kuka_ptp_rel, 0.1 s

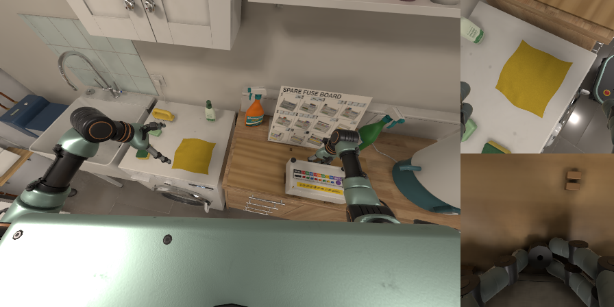R joints 14 27 73 26 -88 87, 479 -437 26, 1 0 -100, -7 -100 0, 18, tips 0 -17 146, 12 20 147, -12 16 147. L joints -3 51 130 61 -84 49, 438 270 257, 35 -32 -88, -92 -32 -25, 126, tips 0 75 145, 12 -74 147, -12 -74 147. Torso joints 926. Base. Camera 118 2 760, 49 1 -87, 3 -100 0

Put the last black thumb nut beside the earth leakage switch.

R: PTP_REL {A1 -0.09, A2 0.07, A3 0.47, A4 0.07, A5 -0.33, A6 0.19}
R: GRIP(0.4)
R: SET_thumb({thumb_x 0.0, thumb_y 4.1, thumb_z -1.0})
R: SET_index({index_x 0.0, index_y -2.2, index_z -1.0})
R: SET_middle({middle_x 0.0, middle_y -3.0, middle_z -0.8})
L: PTP_REL {A1 -0.08, A2 0.18, A3 0.03, A4 0.09, A5 0.17, A6 0.06}
